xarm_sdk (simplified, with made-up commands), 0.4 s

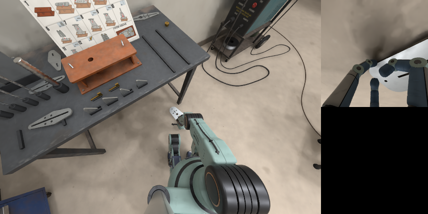R 325 -15 16, -7 -19 -98, 86 -51 4, 10, tips 0 -1 147, 17 9 108, -16 10 108. Base. Camera 78 213 1242, 37 2 -93, 5 -100 0
arm.set_servo_cartesian([325.4, -15.4, 15.9, 177.7, 11.4, 58.6])
arm.set_gripper_position(60)
arm.move_thumb(0.0, -0.9, 147.1)
arm.move_index(16.7, 9.5, 108.1)
arm.move_middle(-16.3, 9.7, 108.2)
base.move(0.0, 0.0, 0.0)

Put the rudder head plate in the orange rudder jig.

arm.set_servo_cartesian([331.2, -37.3, 15.6, 178.1, 11.2, 64.5])
arm.move_thumb(0.0, 1.0, 146.2)
arm.move_index(16.9, 9.5, 108.0)
arm.move_middle(-16.3, 9.8, 108.1)
base.move(0.0, -0.2, 0.0)
